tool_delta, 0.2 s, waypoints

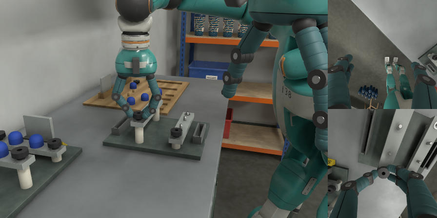R -58 236 586, 0 100 1, 100 -1 9, 18, tips 0 -17 145, 12 18 147, -12 18 146. L 121 103 280, 0 100 0, -42 0 91, 126, tips 0 75 145, 12 -74 147, -12 -74 147. Base. Camera 1180, 1 36 93, 100 -2 0

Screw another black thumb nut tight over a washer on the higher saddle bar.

R500500499499500559485t500518492i500484494m500485495 L500500501 B500500500
